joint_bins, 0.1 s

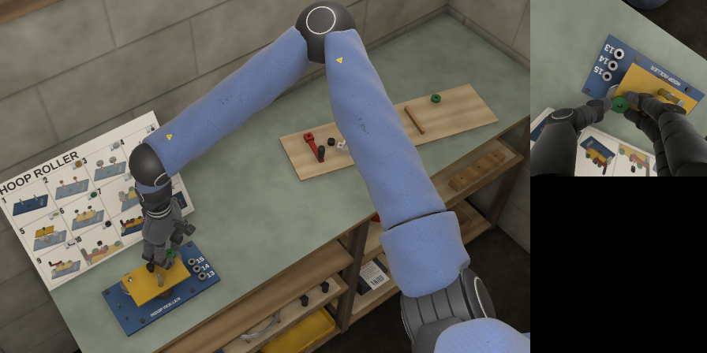R joints -34 117 16 113 -63 12 68, 610 -586 82, 0 0 -100, 50 86 0, 19, tips 0 -22 177, 15 19 178, -15 19 178. Torso joints 561. Base. Camera 376 229 1407, 0 -62 -79, -100 2 -2

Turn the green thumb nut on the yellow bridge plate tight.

126 128 131 127 125 127 166 6 128 128 128 128 128 128 128 128 128 128 128 128 128
